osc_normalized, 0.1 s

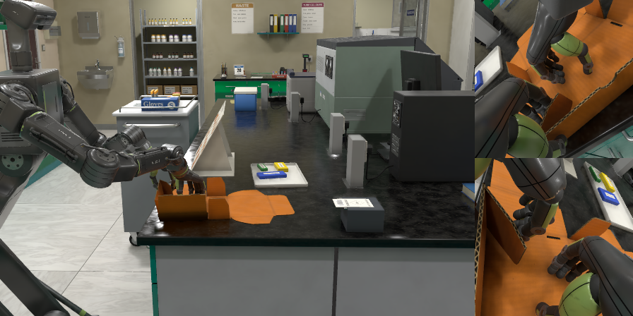R 522 20 17, 0 0 -100, 54 84 0, 41, tips 15 16 124, 21 71 125, 4 73 125, -12 76 122, -27 78 109. L 439 86 45, 3 0 -100, -99 15 -3, 27, tips 15 -30 122, 20 -71 124, 4 -73 124, -12 -74 122, -27 -75 109. Base. Camera 568 -1660 600, 8 97 -25, 100 -8 -1

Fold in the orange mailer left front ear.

[0.000, 0.000, 0.000, 0.000, 0.000, 0.000, 0.46, 0.000, 0.000, 0.000, 0.000, 0.000, 0.000, 0.000, 0.000, 0.000, 0.000, 0.000, 0.000, 0.000, 0.000, 0.000, -0.011, -0.019, -0.005, 0.000, 0.000, 0.000, 1.00, -0.002, 0.008, 0.011, 0.000, 0.000, 0.000, 0.000, 0.000, 0.000, 0.000, 0.000, 0.000, 0.000, 0.000, 0.000, 0.000, 0.000, 0.000]
